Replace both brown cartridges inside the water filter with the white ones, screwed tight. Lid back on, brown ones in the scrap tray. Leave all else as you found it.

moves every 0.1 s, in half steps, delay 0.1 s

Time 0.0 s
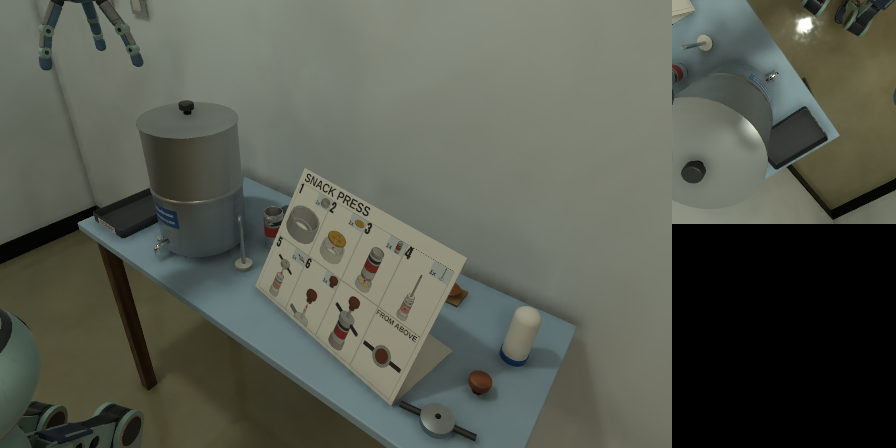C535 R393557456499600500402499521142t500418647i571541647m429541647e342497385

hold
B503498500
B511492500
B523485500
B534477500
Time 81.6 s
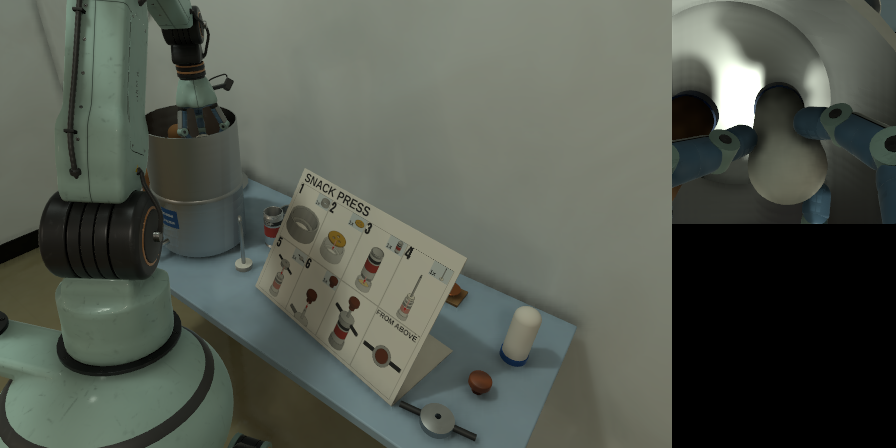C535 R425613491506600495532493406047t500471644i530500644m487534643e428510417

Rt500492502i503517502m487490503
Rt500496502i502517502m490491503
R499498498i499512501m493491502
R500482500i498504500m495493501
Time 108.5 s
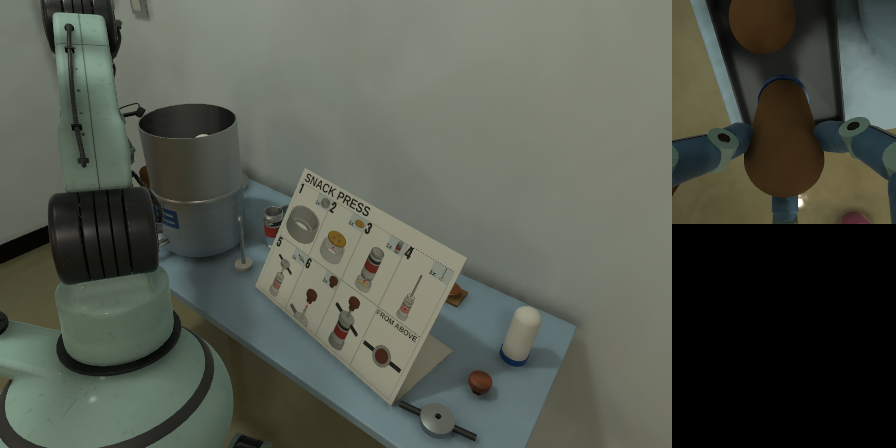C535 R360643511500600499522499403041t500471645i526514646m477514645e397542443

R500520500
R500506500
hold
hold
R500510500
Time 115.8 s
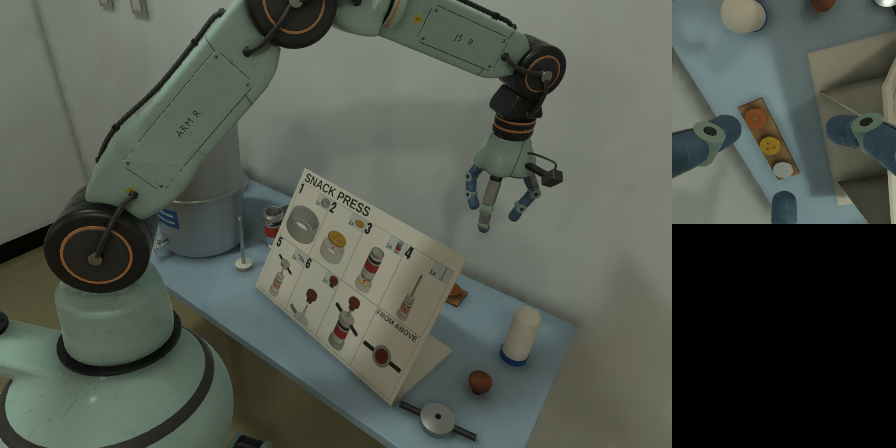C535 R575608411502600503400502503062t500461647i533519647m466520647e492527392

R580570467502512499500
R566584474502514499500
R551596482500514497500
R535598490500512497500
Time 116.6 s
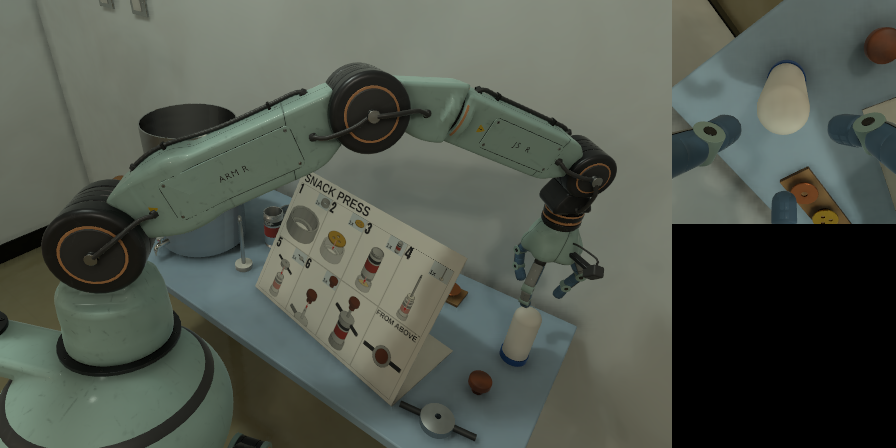C535 R595641404503600504402502519062t500461647i534520647m466520647e511553390

R500508500
hold
hold
R500516500
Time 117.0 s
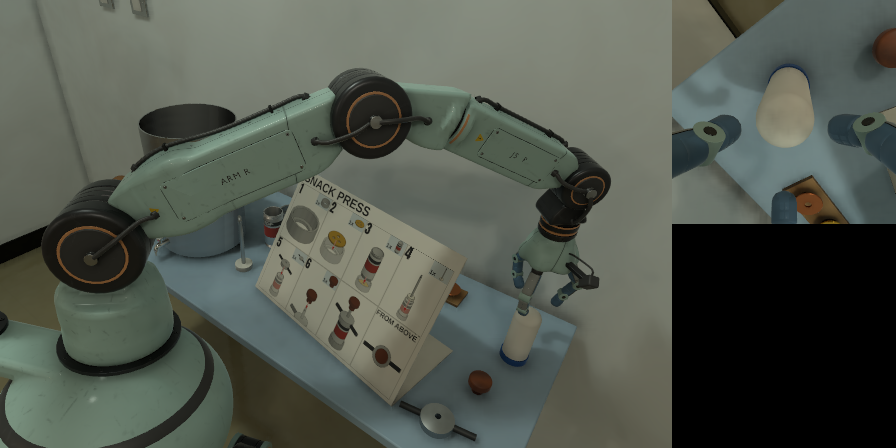C535 R595643403504600504402503520062t500461647i534520647m466520647e511553390

R502532499500502500500t500501500i498499500m501499500
R503540498i499499500
R503542498
R503540498t500501500i499499500
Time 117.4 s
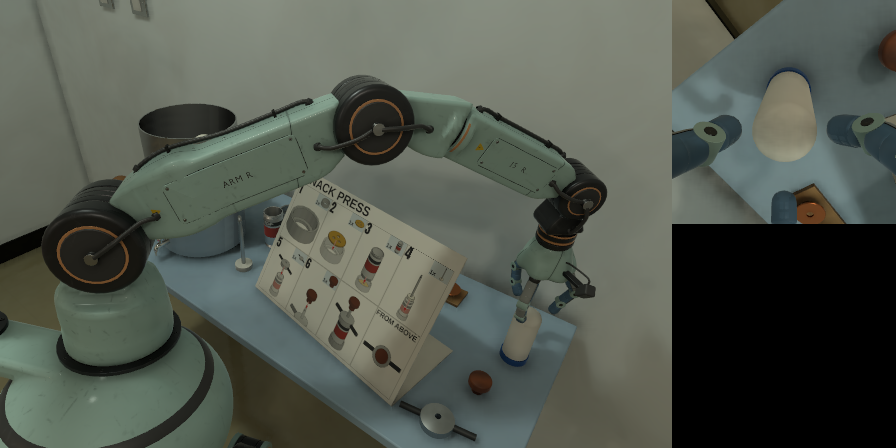C535 R596650403504600504402503520061t500462647i533519647m467519647e513557390

R503532498
R502518499
hold
hold
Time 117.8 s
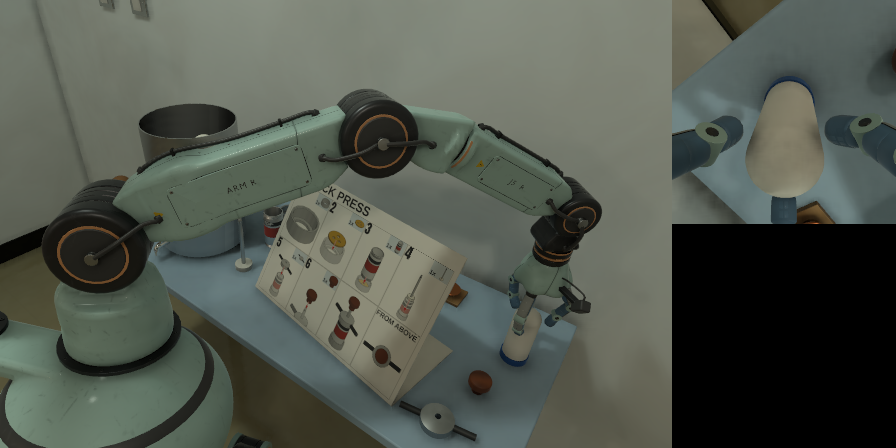C535 R596656403504600504402503520059t500462647i533519647m467519647e514560390

R500500500t500506500i494497500m505497500
Rt500512500i489494500m510494500
Rt500512500i489494500m510494500
Rt500505500i498499499m504498500
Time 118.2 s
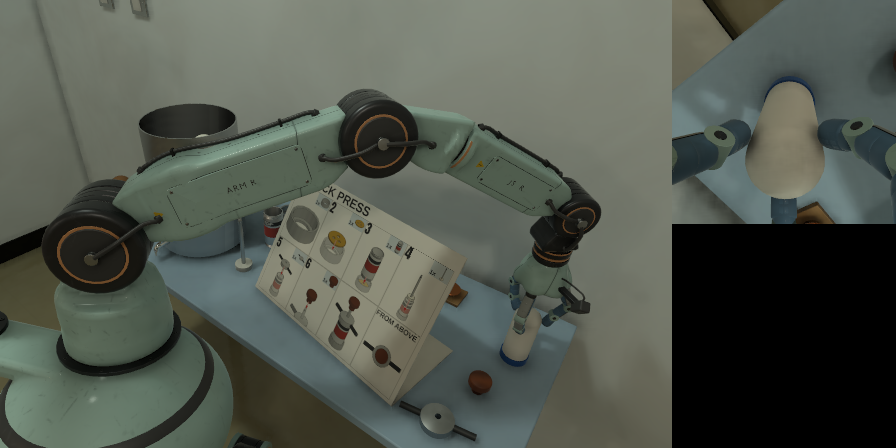C535 R596656403504600504402503520045t500470647i527516648m473515647e514560390

Rt500510495i486491493m513493494
Rt500521490i472484484m526485485
Rt500526487i467480479m532482480
Rt500527486i465480477m533481478
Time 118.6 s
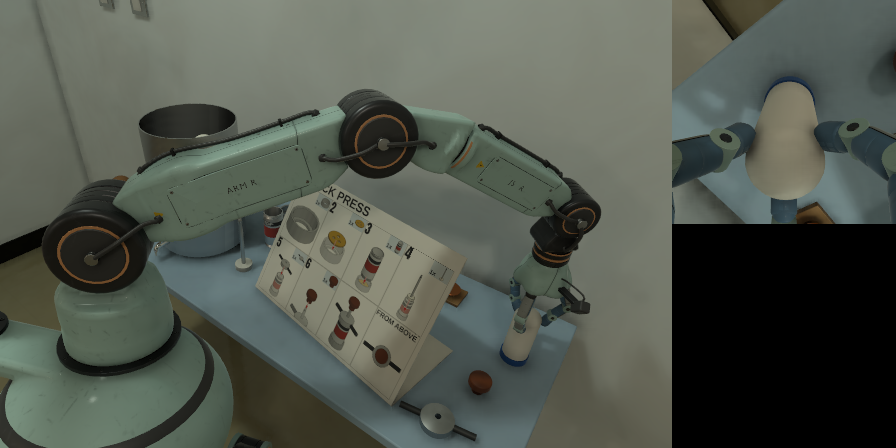C535 R596656403504600504402503520042t500472646i526515646m475514646e514560390

Rm533481479
hold
hold
R497480500
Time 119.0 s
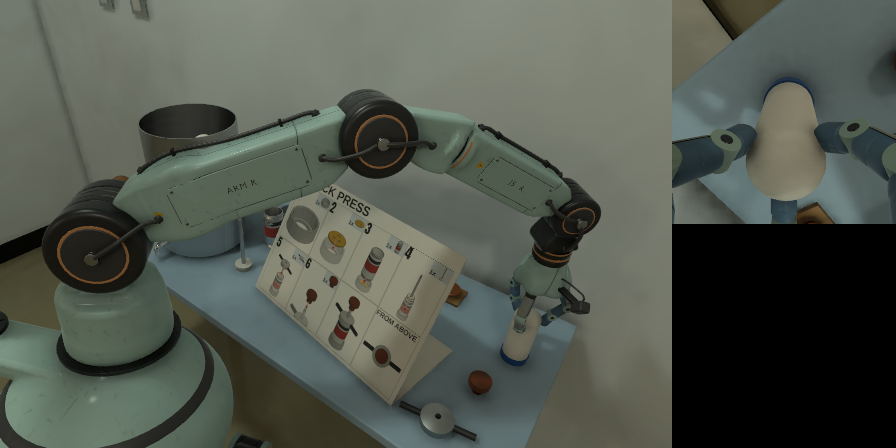C535 R596656403504600504402503520041t500472645i526515646m475514646e514560390

R493456498
R490428497500494500500
R486408498500490500500
R485394496498488501500
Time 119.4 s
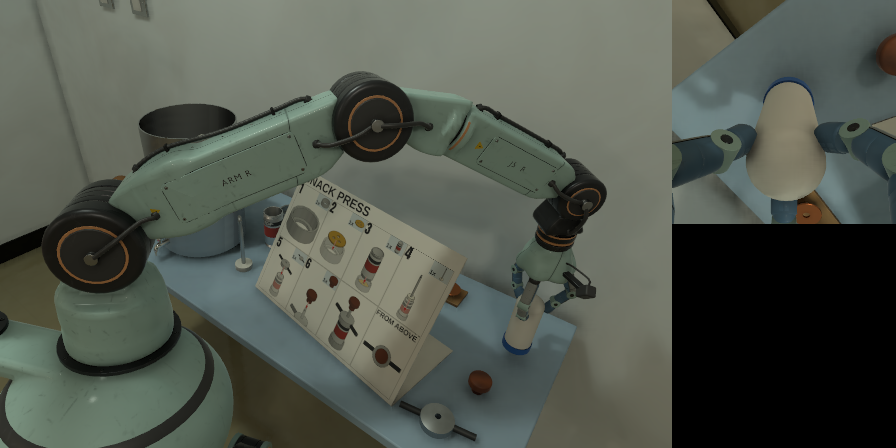C535 R594642402504600504401503517041t500472645i526515646m475514646e510551389

R483392497498486501500
R482390499
R478390501500494503500
R472394506
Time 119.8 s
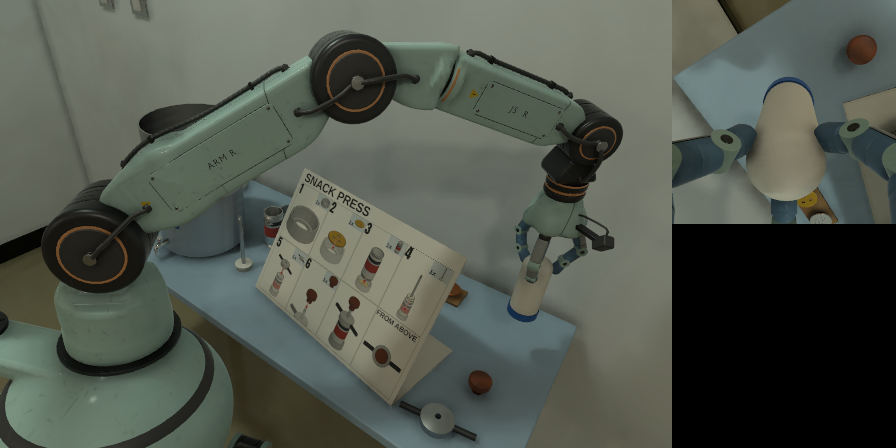C535 R590619402503600504400503509041t500472645i526515646m475514646e503539389

R462398513501496502500
R448404521500496500500
R438412528498494501500
R427424536500492503500
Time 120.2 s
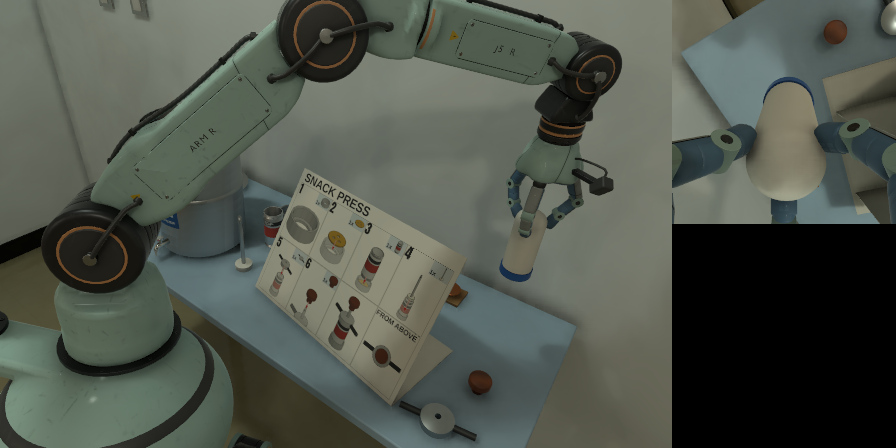C535 R580598406503600504400503506041t500472645i526515646m475514646e492526390

R421438541500490503500
R413452546498488501500
R409464552498488501500
R407474553500486503500i465479477m533482479
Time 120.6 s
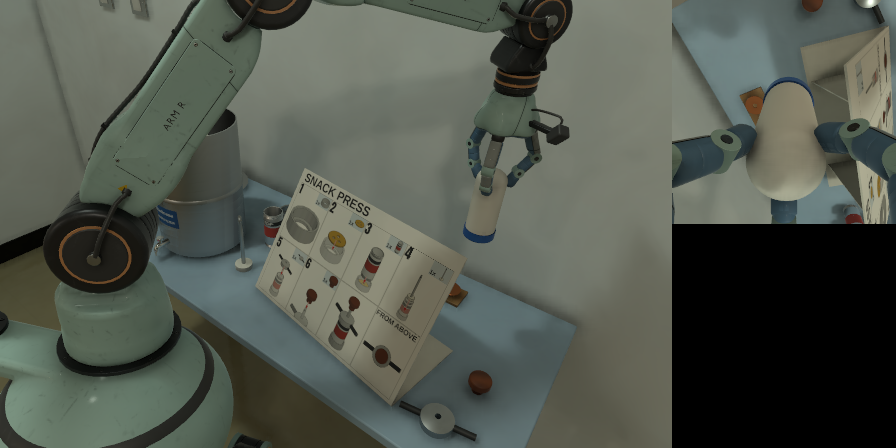C535 R561587416503600503400503498041t500472645i525515646m475514646e475514393

R406480554500484503500
R405484557501482502500
R405484557501480502500
R406484554500480503500
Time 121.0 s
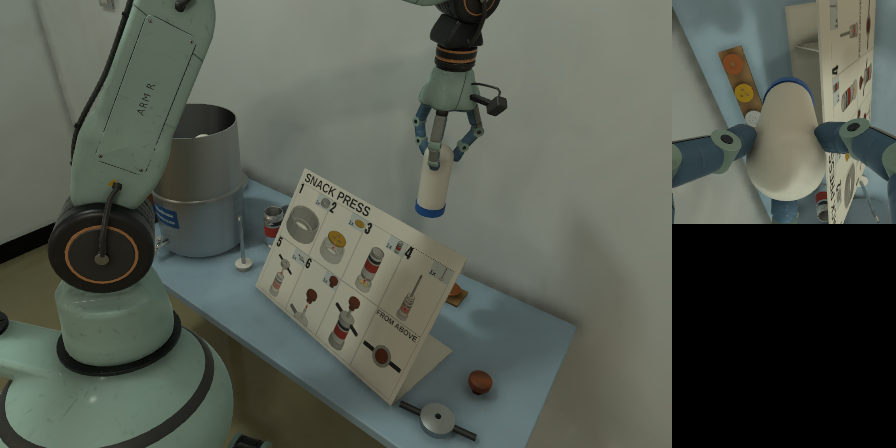C535 R541583428502600504401502485041t500473645i526515646m475515646e459506394

R406482554500478503500
R405482557501476502500
R405484557500474500500
R407484556498474501500
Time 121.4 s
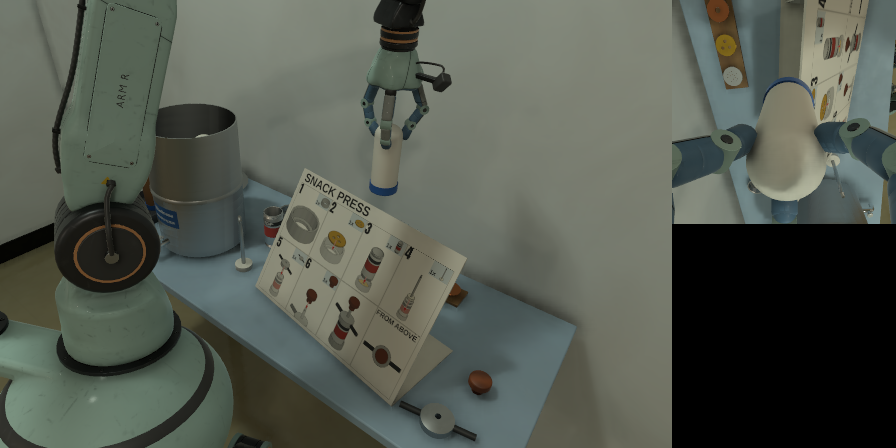C535 R520580440501600503406502467041t500473645i526515646m475515646e446502393

R407484556500472503500
R407482556501470502500
R406482554501470502500
R404482555501468502500
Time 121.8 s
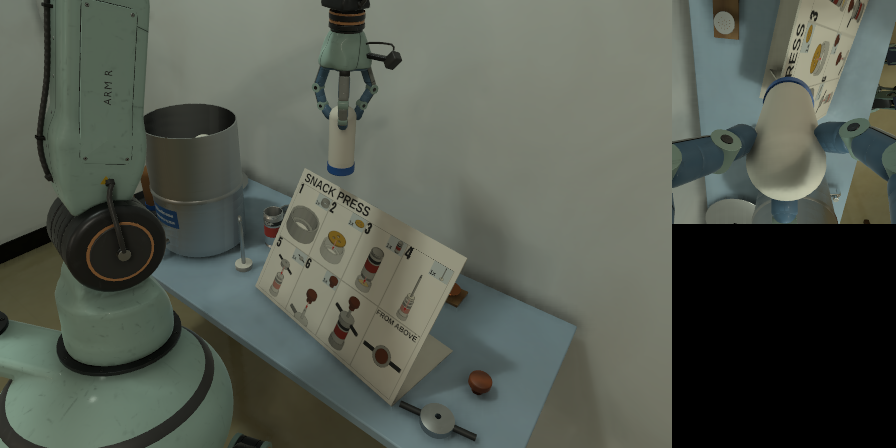C535 R499577451500600503415502447041t500473645i526515646m475515646e437500390

R407484556500468503500
R405484557500466503500
R407484556501466502500
R407484556501466502500
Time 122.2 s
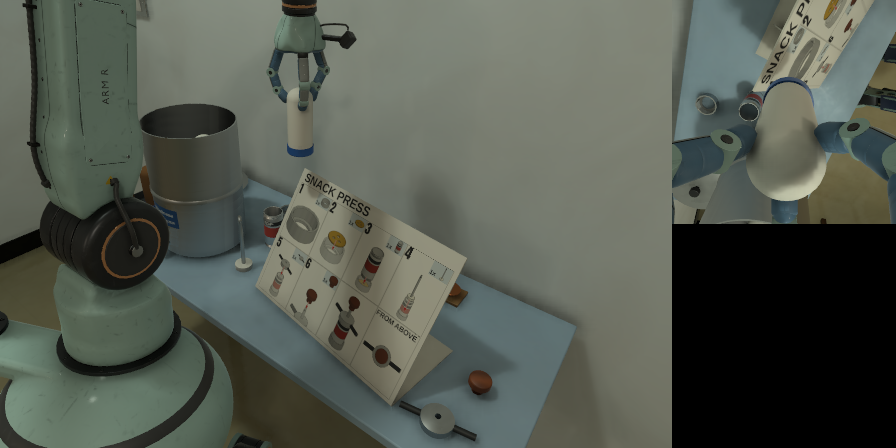C535 R479573463500600502431501428041t500473645i526515646m475515646e433499388

R405482557501466502500
R405484557502466503500
R407484556502466503500
R405482557501468502500
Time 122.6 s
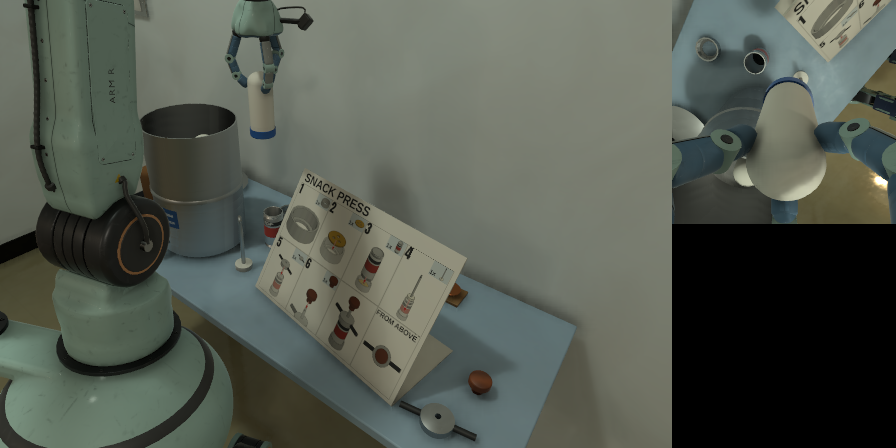C535 R458570475498600503451502413041t500473645i526515646m475515646e433500390

R406484558501470502500
R408486557501474502500
R405484557501476502500
R405490557501480502500
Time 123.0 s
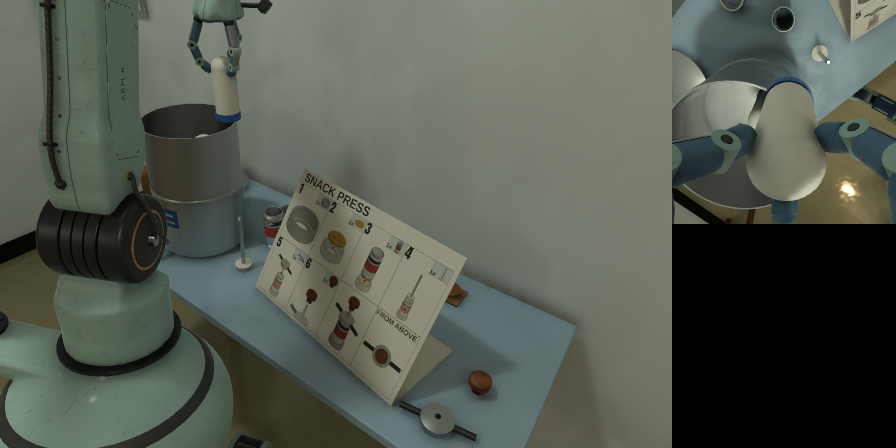C535 R437566487498600502470502404041t500473645i526515646m475515646e432502398

R405500557501482502500
R408516554502482503500
R413534551501482504500
R424558545500484503500
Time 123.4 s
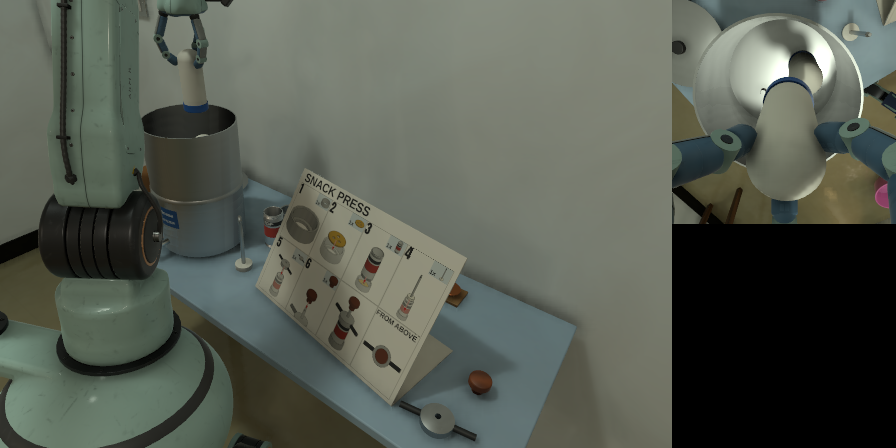C535 R417570498497600502484502401041t500473645i526515646m475515646e428506410

R439578539501486502500
R458594528501486502500
R475602516501486502500
R489602508503490500500
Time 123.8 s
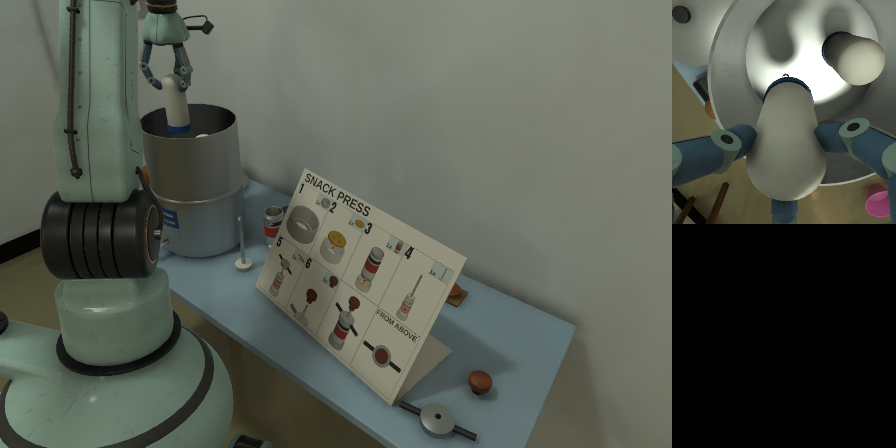C535 R407589504496600502495502400041t500473645i526515646m475515646e424511418

R497594502503494500500t500525488m534482479
R500574500
R501550502
R501524502
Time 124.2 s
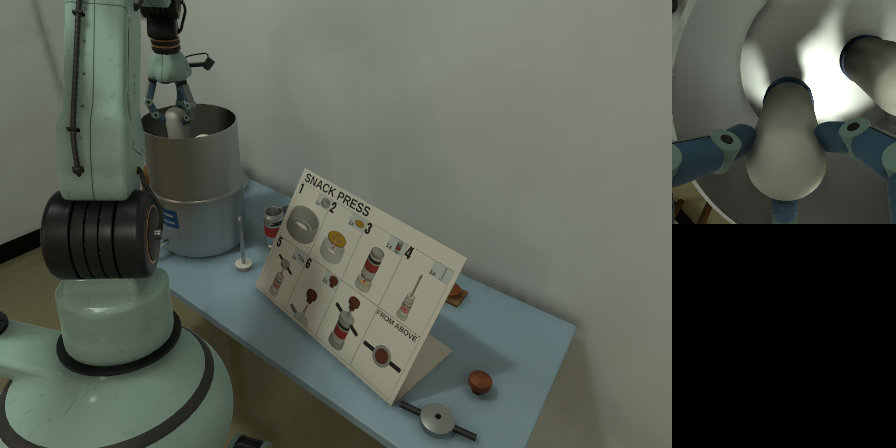C535 R406606505496600503497503400041t500473645i526515646m475515646e423514422

hold
hold
hold
R500508497498500501500
R500520497
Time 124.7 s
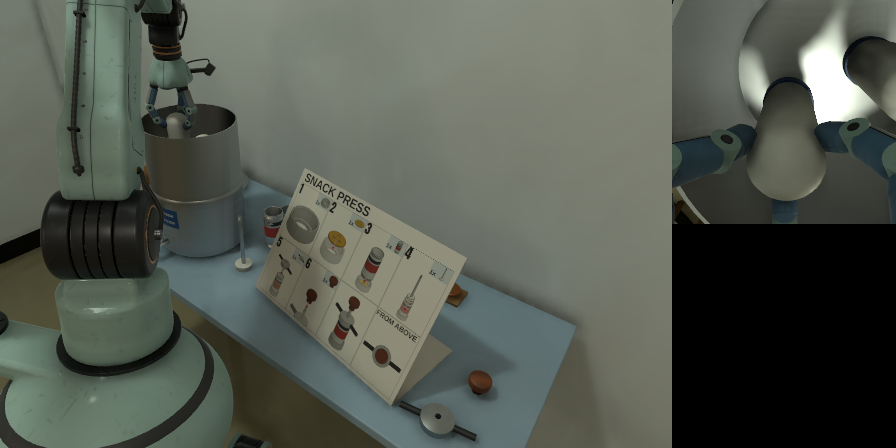C535 R406607505496600503497503400041t500473645i526515646m475515646e424514422

R502520499
R500516500
R500514500
R500512500
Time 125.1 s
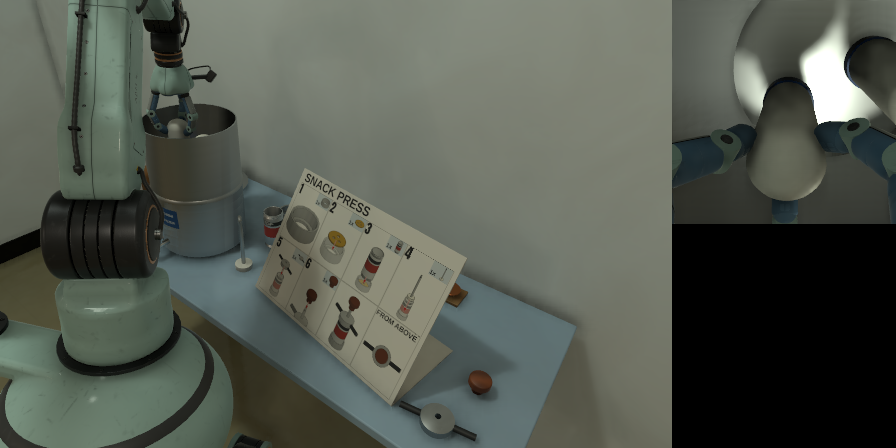C535 R406611504496600502497502400041t500473645i526515646m475515646e423515424

hold
hold
R500502500498534501500
R500502500498570501500
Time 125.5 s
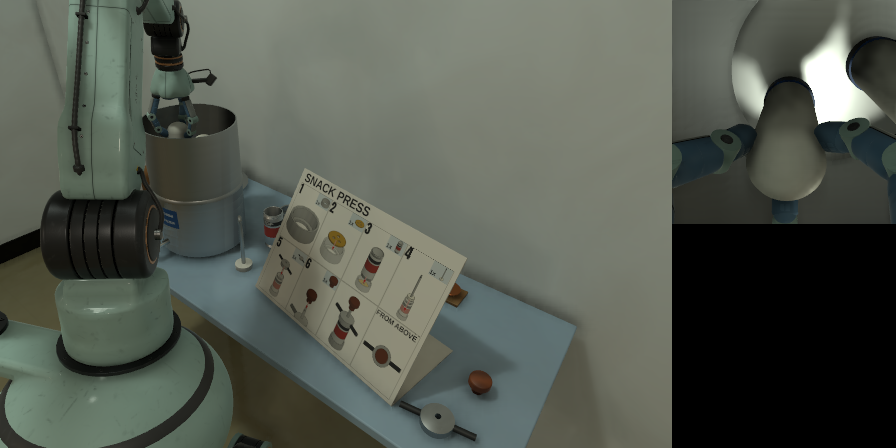C535 R406612504496600502494502400041t500473645i526515646m475515646e423515424

R500502500497596502500
R500502500498610504500t501525488i464480477
R500502500496616505500
R499500498496616505500
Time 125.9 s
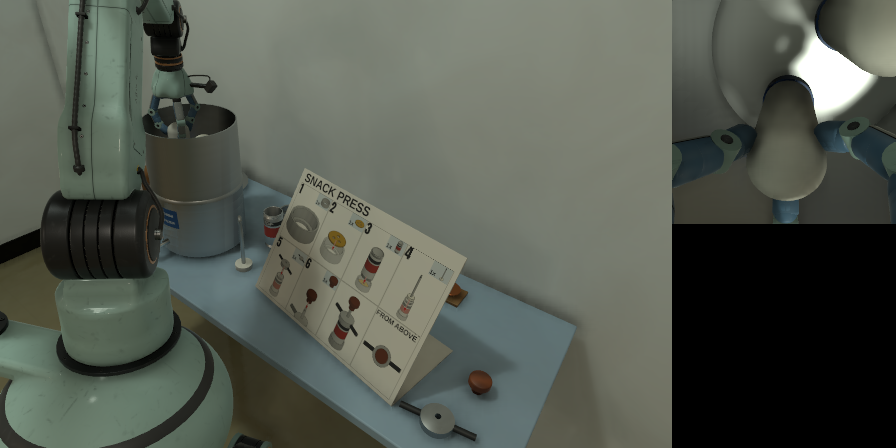C535 R407612504497600503428500430041t500473645i526515646m476515646e423515424

R497500500496618505500
R497502500496618505500
R497500500495616506500t501525488i463481476
R498500501495616506500
